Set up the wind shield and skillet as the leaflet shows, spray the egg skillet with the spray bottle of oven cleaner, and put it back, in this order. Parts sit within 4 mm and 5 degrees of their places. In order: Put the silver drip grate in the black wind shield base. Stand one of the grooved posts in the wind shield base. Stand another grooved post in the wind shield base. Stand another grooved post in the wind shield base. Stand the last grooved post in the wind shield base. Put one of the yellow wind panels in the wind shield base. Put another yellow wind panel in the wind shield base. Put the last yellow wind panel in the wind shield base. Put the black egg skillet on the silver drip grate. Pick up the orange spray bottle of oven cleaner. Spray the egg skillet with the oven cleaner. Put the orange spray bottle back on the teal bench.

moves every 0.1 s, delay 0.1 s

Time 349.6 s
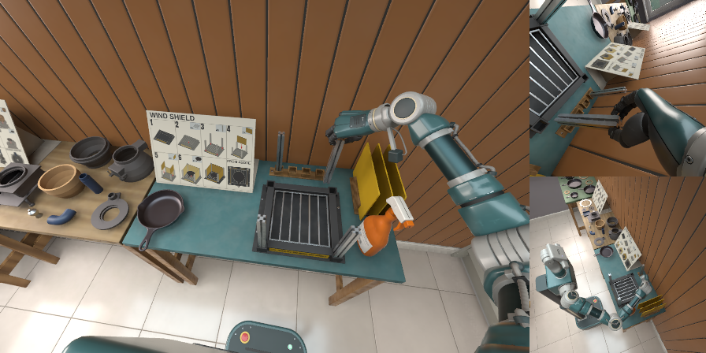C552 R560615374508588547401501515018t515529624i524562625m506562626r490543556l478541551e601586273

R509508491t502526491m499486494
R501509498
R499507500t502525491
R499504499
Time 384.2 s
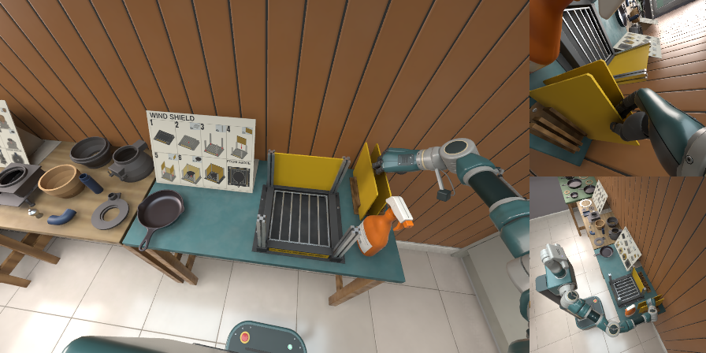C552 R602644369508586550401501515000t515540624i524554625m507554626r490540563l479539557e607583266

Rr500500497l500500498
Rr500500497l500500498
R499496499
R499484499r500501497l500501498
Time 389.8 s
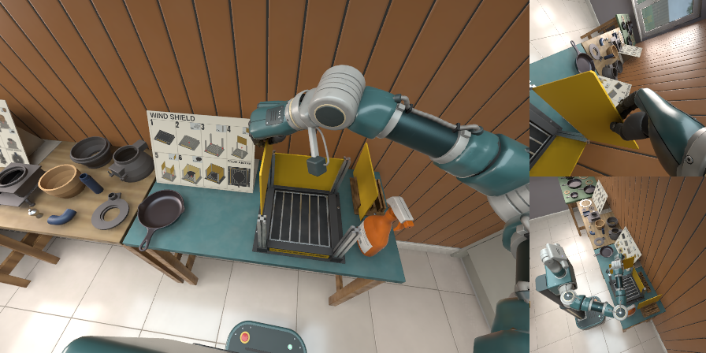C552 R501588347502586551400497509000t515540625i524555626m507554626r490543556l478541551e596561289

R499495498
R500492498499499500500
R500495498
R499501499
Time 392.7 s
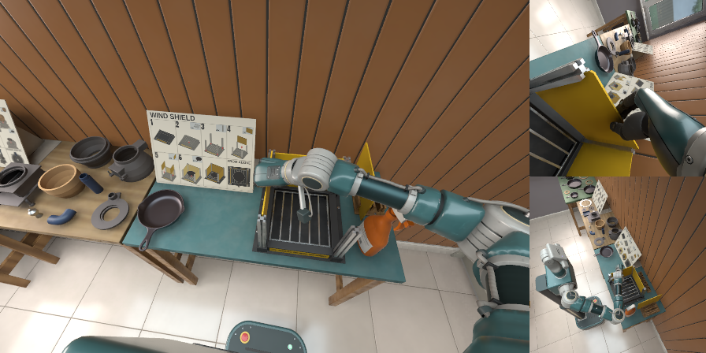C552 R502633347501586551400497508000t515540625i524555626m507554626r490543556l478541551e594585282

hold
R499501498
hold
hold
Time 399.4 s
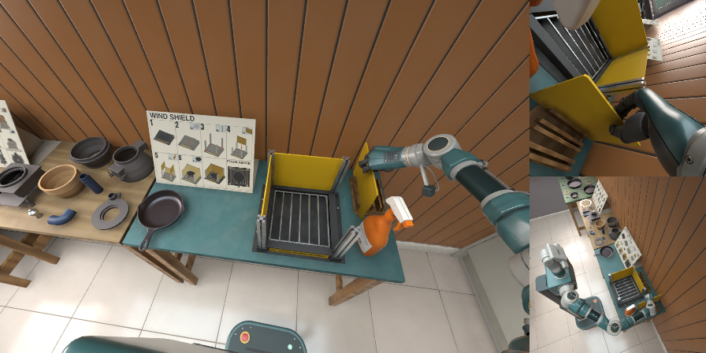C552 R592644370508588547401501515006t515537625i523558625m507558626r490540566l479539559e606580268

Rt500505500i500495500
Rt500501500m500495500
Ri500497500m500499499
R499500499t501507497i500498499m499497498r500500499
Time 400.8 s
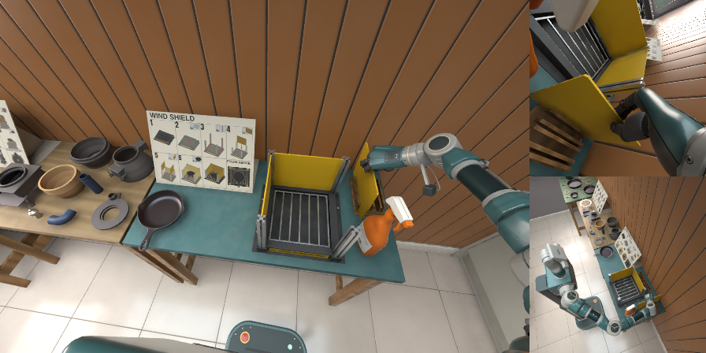C552 R591640370508588547401501515000t515540624i523554625m506554626r490540558l479540553e607579268

R499450499r500501499l500501498
R499443499e509474499
R499442499
R498443499t501513495r500501499l500501499
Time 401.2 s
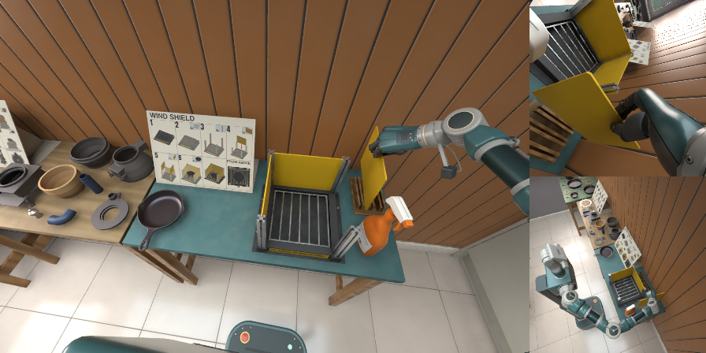C552 R591618370508588547401501515000t515540624i523554625m506554625r490541557l479541551e611569266

R498443499
R498442500
R498442499r500502499
R494446495e501478503
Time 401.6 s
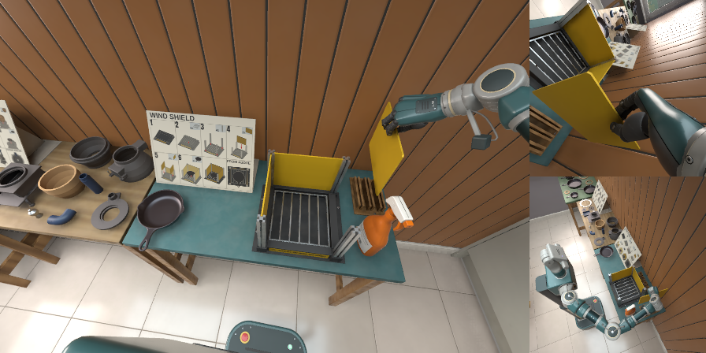C552 R591594370507588547401500515000t515539624i523554625m506554625r490542556l478542551e612561267

R488452487
R478466476500500501500
R468484465500500502500
R463496458500500502500
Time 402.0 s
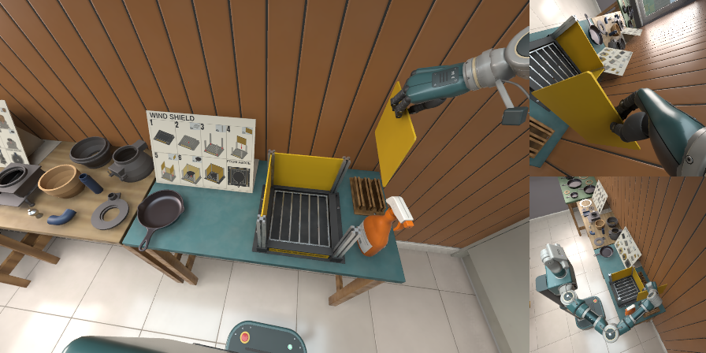C552 R583580361506588547401499515000t515539624i523554625m506554625r490543556l478542551e616556260

R461500456500500502500
R461501458500500503500e510497471
R463500460500500503500
R470502468
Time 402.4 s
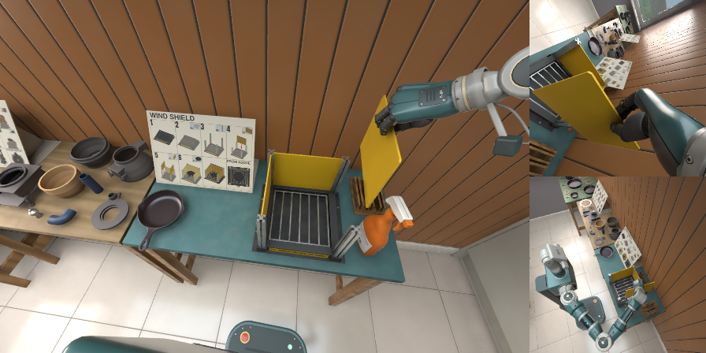C552 R567580344504588547401496516000t515539624i523554625m506554625r490543556l478542551e620555248

R481507480500499502500
R490510491
R496510497t500513495
R498507498
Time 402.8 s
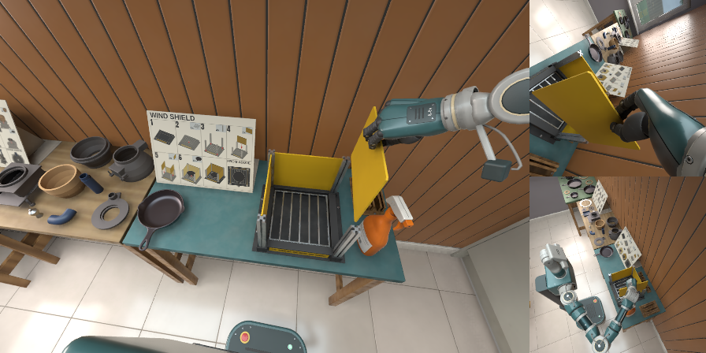C552 R562584339502588547401494515000t515539624i523554625m506554625r490543556l478542551e621556245

hold
hold
hold
hold
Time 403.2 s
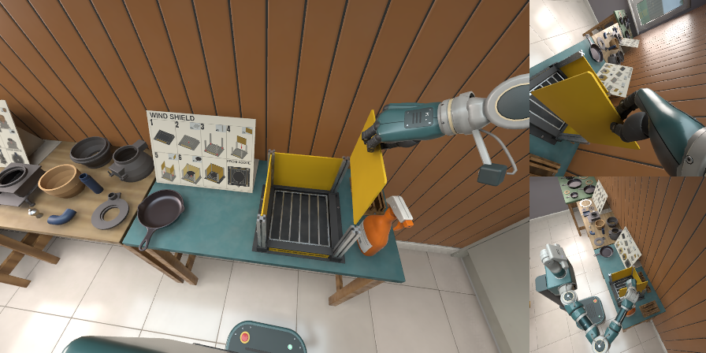C552 R562584339502588547401494515000t515539624i523554625m506554625r490543556l478542551e621556244

R499501499500497500500
R500503499501494499500
R500504499
R499504499500498500500
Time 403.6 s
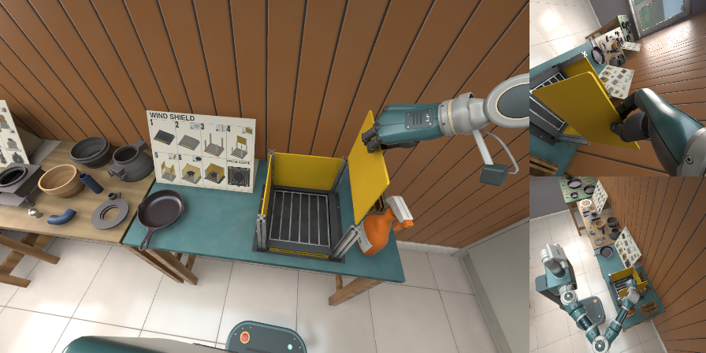C552 R563586339500588548401495509000t515539624i523554625m506554625r490543556l478542551e621556245

R499503499
hold
hold
hold
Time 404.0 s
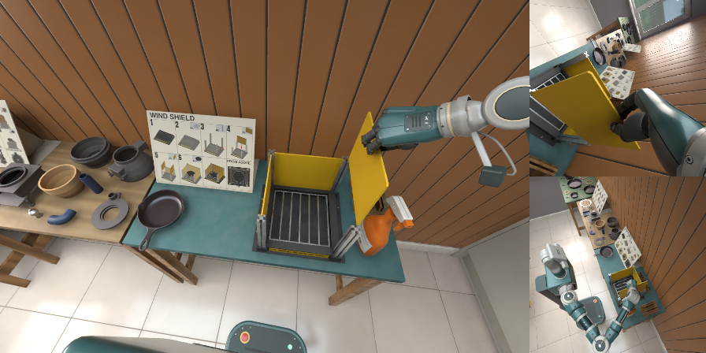C552 R563587339499588548401495509000t515539624i523554625m506554625r490543556l478542551e621557245

R498500499
R498502500
R498505500
R498507499
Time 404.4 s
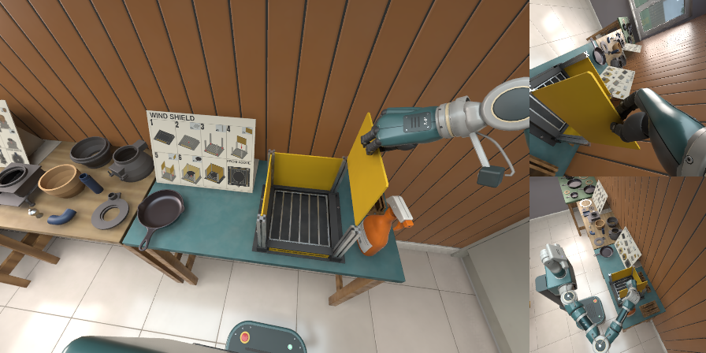C552 R563588339499588548401495509000t515539624i523554625m506554625r490543556l478542551e621557245

R499509498501499500500
R499510497
R499507497501500500500
Rt499512496i499493497
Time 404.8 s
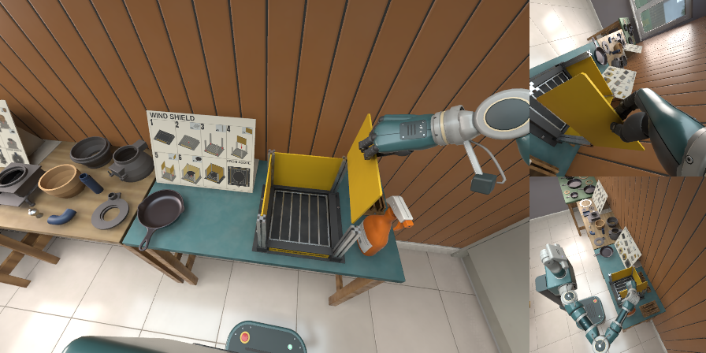C552 R563592339499587549400495508000t515539624i523554625m506553625r490543556l478542551e621558244

hold
hold
hold
hold
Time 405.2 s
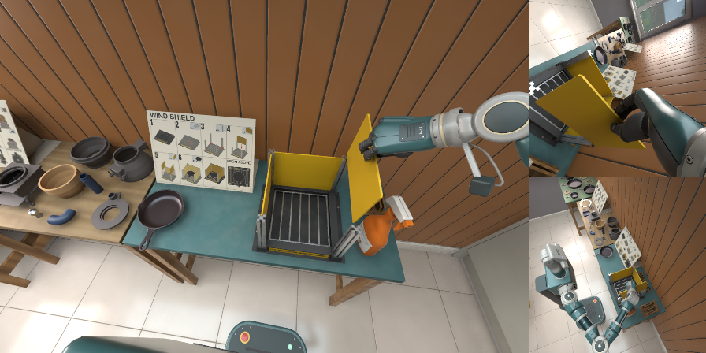C552 R563592339499587549400494508000t514539624i524553625m506553625r490543556l478542551e621558244

R498500500
hold
Rt500514495
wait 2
R499493499
R499485499
R498481499
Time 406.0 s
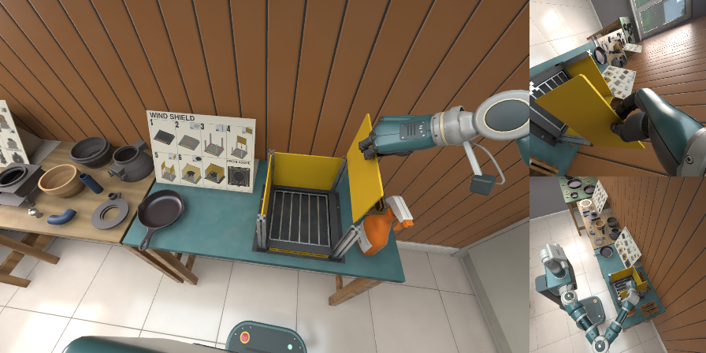C552 R563590339499587549400494508000t514539624i524553625m506553625r490543556l478542551e621558244

R498481499
R498483499
R499487499
R499491499
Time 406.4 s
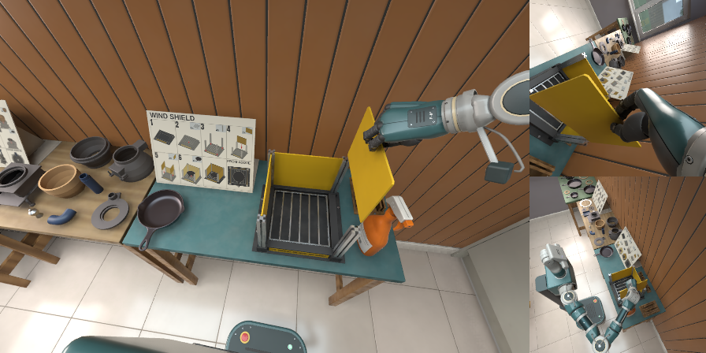C552 R563583339499587549401494508000t514539624i524553625m506554625r490543556l478542551e621556245

R498494499
R498496499
hold
hold
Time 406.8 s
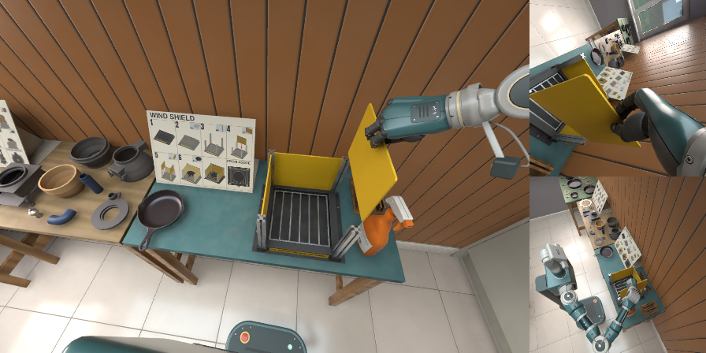C552 R563581339499587549400494508000t514539624i524553625m506554625r490543556l478542551e621556245

hold
R498501499499503500500
R498502498498505501500
R498503498499504501500t501513495
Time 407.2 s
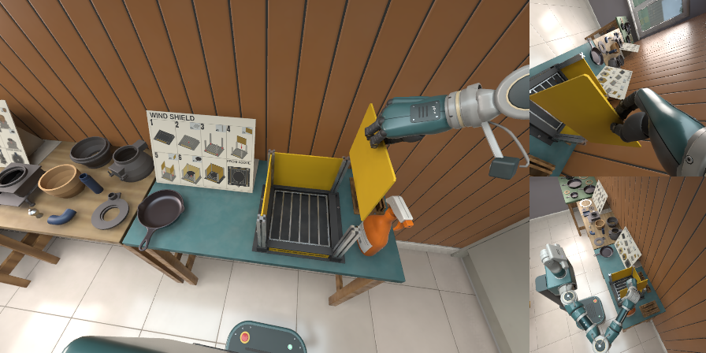C552 R563582339500588548401494512000t514539624i524553625m506554625r490543556l478542551e621556245

R498504498
R499505499
R499505499
R499505499
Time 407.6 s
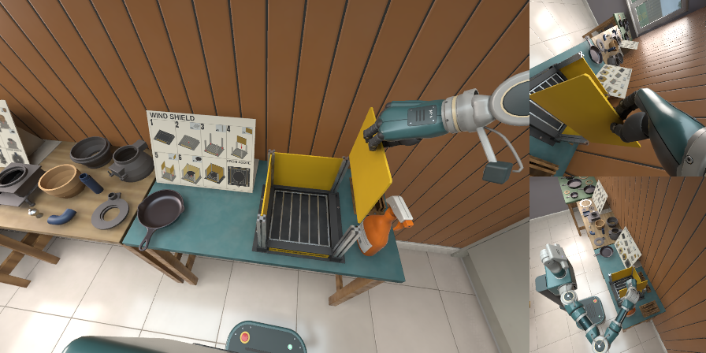C552 R563584339500588547401493513000t515539624i524553625m506554625r490543556l478542551e621557244

R498505499500500500500
R498505499
R498504499
R498502499
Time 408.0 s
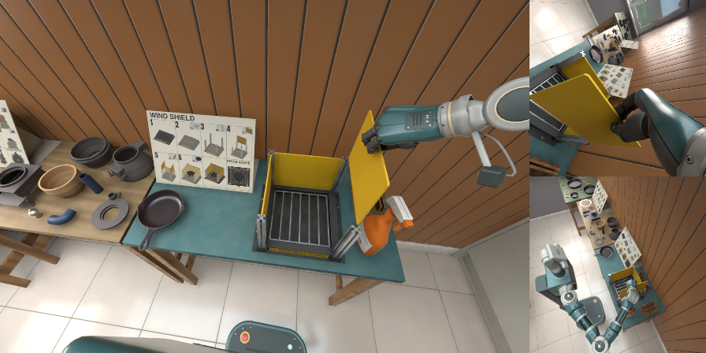C552 R563586339500588547401493513000t515539624i524553625m506554625r490543556l478542551e621557244

hold
hold
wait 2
R498500498
R497502498500499500500
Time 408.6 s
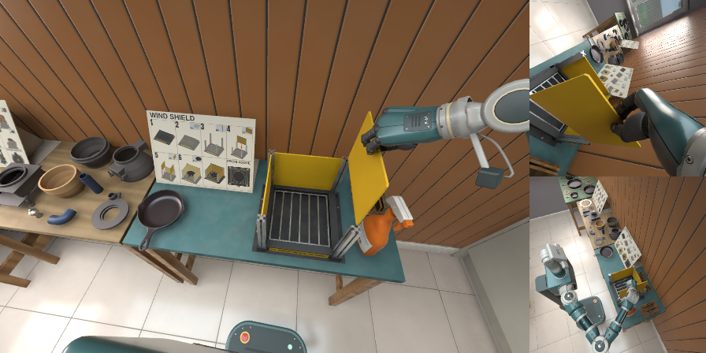C552 R563586339500588547401493513000t515539624i524553625m506554625r490543556l478542551e621557244

R497503498
R498504499
R499505499e501497497
R499506499
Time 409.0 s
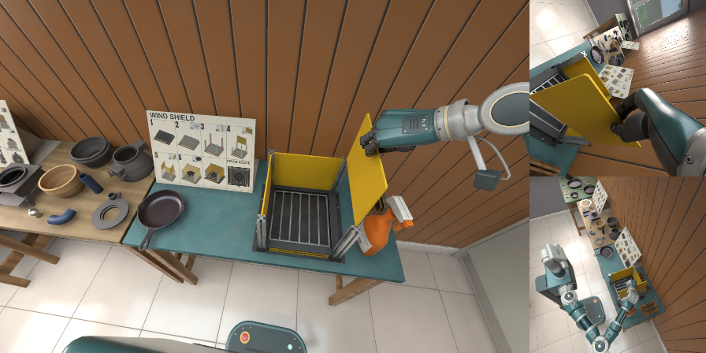C552 R562588338500588547401493512000t515539624i524553625m506554625r490543556l478542551e621557244

R499506499500500501500
R500508499
R500505500
hold
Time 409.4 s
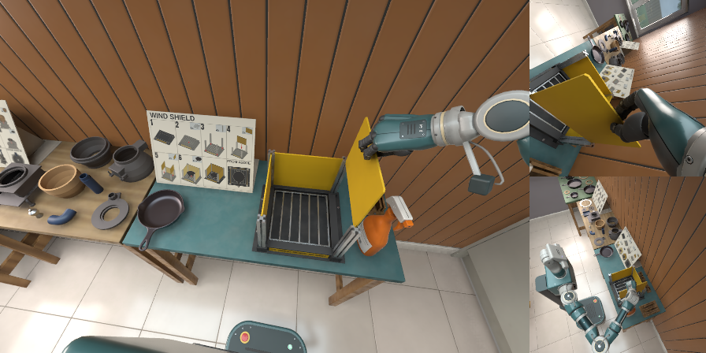C552 R563592339499588547401492513000t515539624i524553625m506554625r490543556l478542551e621558243

R498499499
hold
hold
hold
R498512499
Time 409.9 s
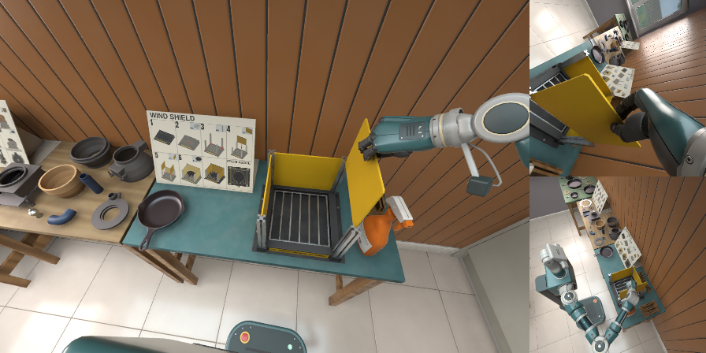C552 R563592339499588547401492512000t515539624i524553625m506554625r490543556l478542551e621558243

R498527499
R499538499
R499542499
R498544498
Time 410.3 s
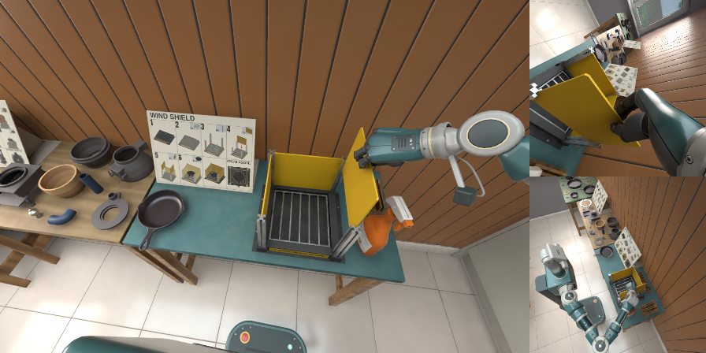C552 R563604339499588547401492513000t515539624i524553625m506554625r490543556l478542551e621562243

R498545498
R498544499500500500500t502513496i498493497m500493496
R499543499e497512504
R498537498e497511504
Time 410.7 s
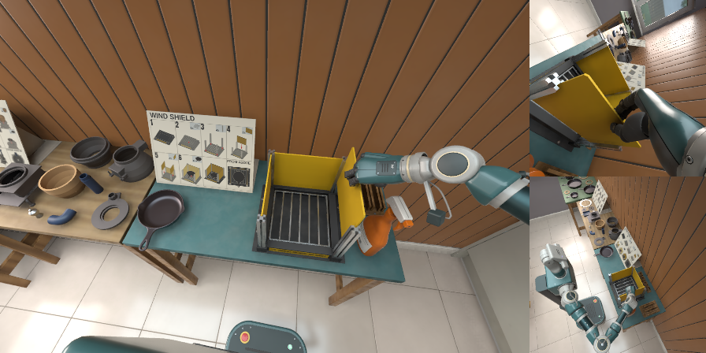C552 R563623339499588547401492513000t515539624i523553625m507553625r490543556l478542551e620567244

R499529499e498509502
R499519498e498507502
R499511499e499504501
R498505499
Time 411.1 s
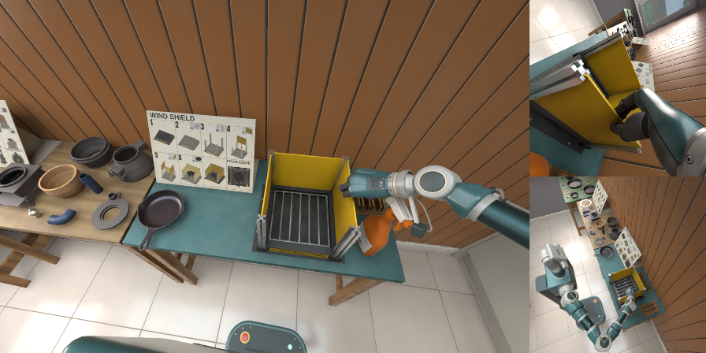C552 R563634339499588547401492513000t515539624i523553625m507553625r490543556l478542551e619570245

R498501499
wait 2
R499500499t501507498i499497499m499497499
Rt501500500i500499500m500499500
Rt500499500i500501500m500501500
Rt500498500i500502500m500502500
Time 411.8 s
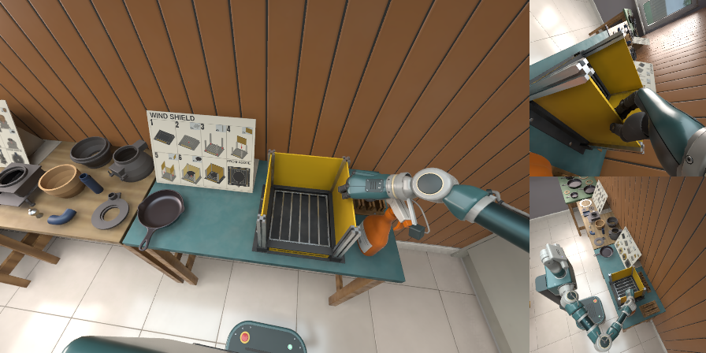C552 R563635339499588547401492513002t515537625i523554625m507554626r490543556l478542551e619570245

Rt500498500i500503500m500503500
Rt500498500i500503500m500503500
Rt500493500i500508500m500509500r500498504l500499503
hold
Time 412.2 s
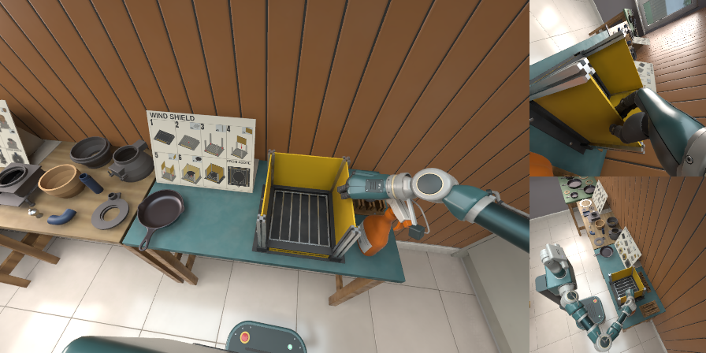C552 R563635339499588547401492513009t515534625i523558625m507559625r490543557l478542551e619570245

Rr500498507l501498506
Ri501503501l500499504
Rl500500503
Rr500500502l500500502
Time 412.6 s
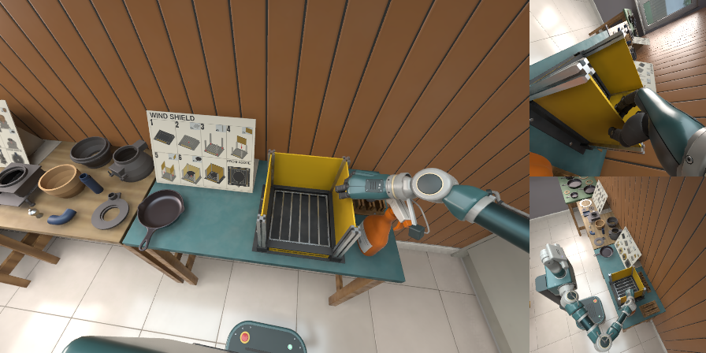C552 R563635339499588547401492513020t515529625i524564626m507564625r490541563l478540557e619570245

R498492499r500500502
R498479499
R489468497500499499500r500500502l500500501
R473465494500498497500
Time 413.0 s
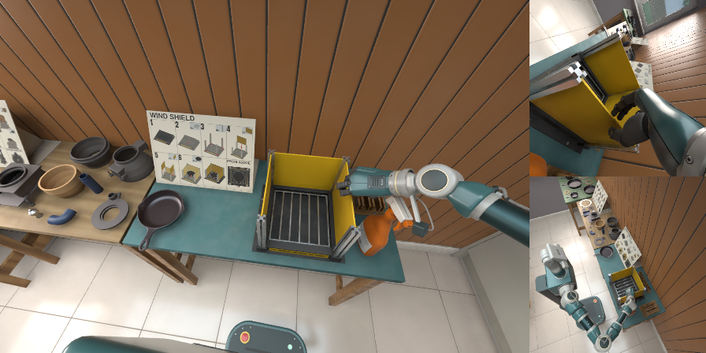C552 R561628338499588547401493512020t515529625i524564626m507565625r490540565l478540558e620568245

R458470492500497496500
R449479491500496495500l501499501
R445486490500495494500e491497530
R444488489500495494500e488499534
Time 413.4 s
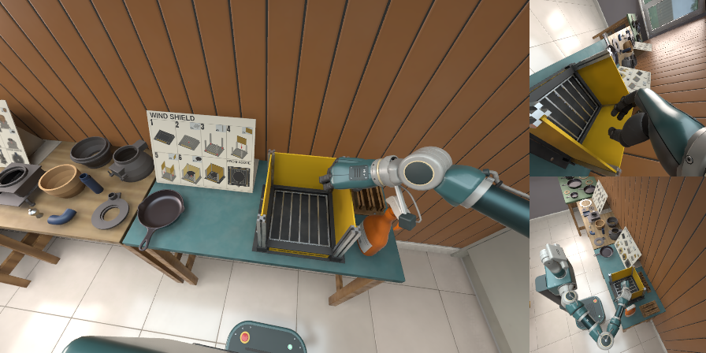C552 R542619335503588547400500507020t515529625i524564626m507565625r490540566l479539560e618566253

R444488488500495494500
R444488488500495495500
R450489490500496495500
R461492492500497496500
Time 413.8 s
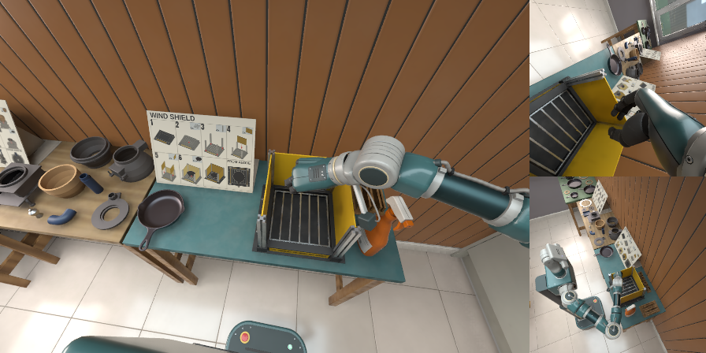C552 R520614331507588547400508500020t515529625i524564626m507565625r490540566l479539560e610567270

R476495494500498498500
R490498497500499499500
hold
hold
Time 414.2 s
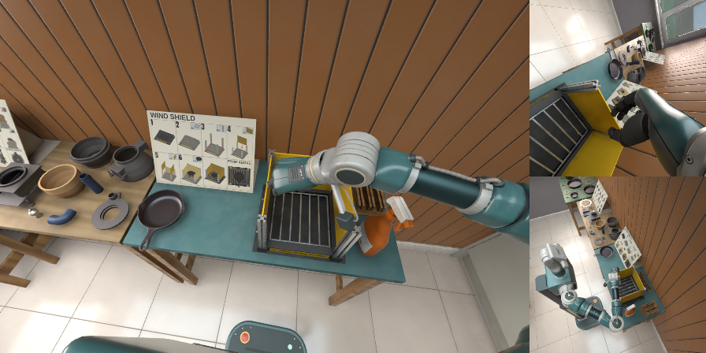C552 R515613330508588547401510498020t515529625i524564626m507565625r490540566l479539560e607568275

hold
R498499499 B499501499
B497506496
B494514491
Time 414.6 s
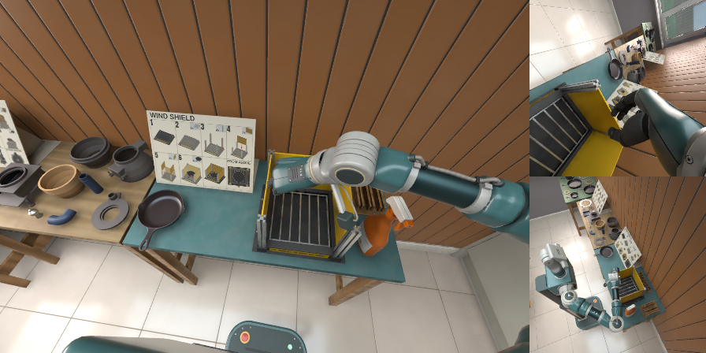C552 R514613330508588547401510498020t515529625i524564626m507565625r490540566l479539560e606568275

B491523485
B488531481
B486538476
R498500499 B484545472
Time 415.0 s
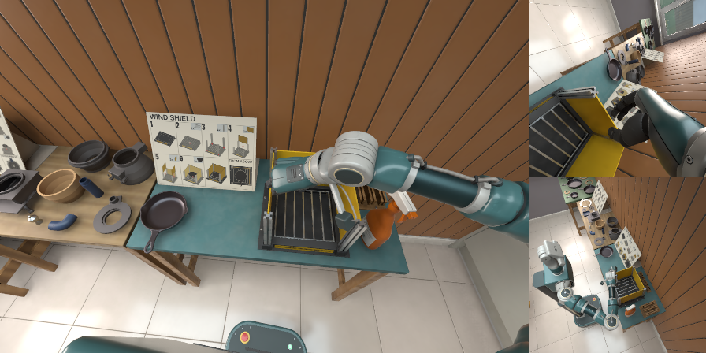C552 R514612330508588547401510498020t515529625i524564626m507565625r490540566l479539560e606568275

B482550468
B479555465
B478559463
B477564460
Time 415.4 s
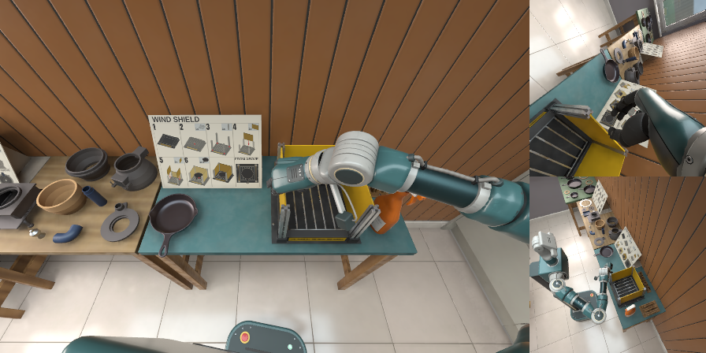C552 R514613330508588547401510498020t515529625i524564626m507565625r490540566l479539560e606568275

B476566458
B475568457
B475569457
B476569456
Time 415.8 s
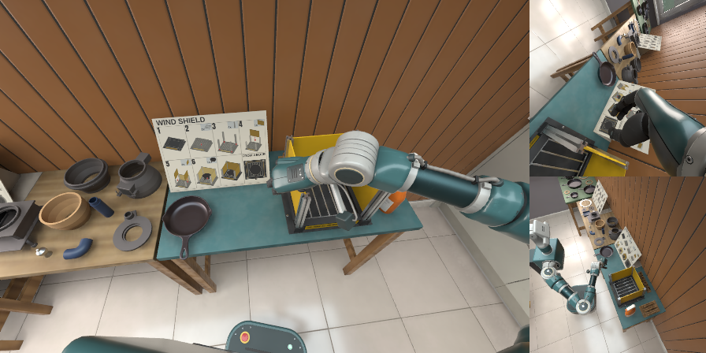C552 R514613330508588547401510498020t515529625i524564626m507565625r490540566l479539560e606568275

B476568457
B476566458
B477563460
B479559462
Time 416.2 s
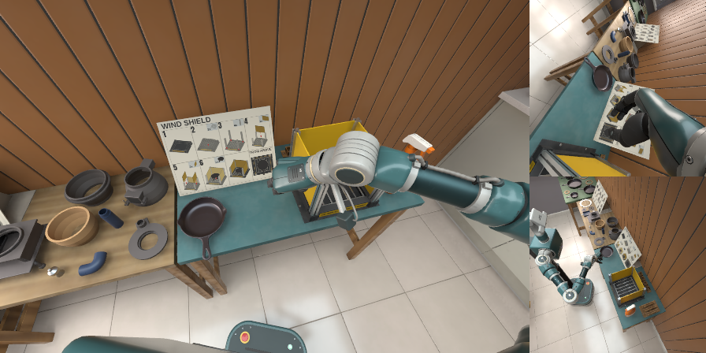C552 R515613330508588547401510498020t515529625i524564626m507565625r490540566l479539560e607568275

B480555465
B481550469
B483543473
B486536477
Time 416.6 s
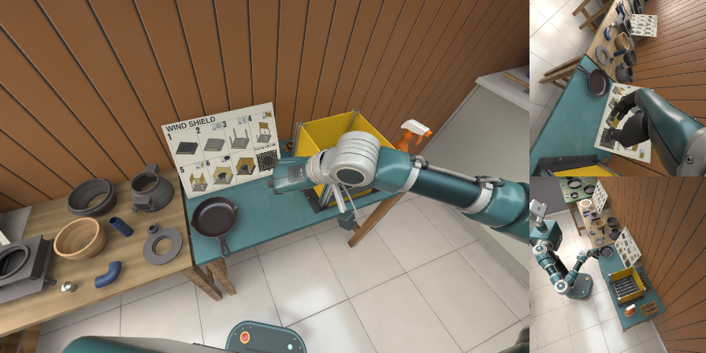C552 R515613330508588547401510498020t515529625i524564626m507565625r490540566l479539560e608568275

B489530481
B492523485
B494515490
hold
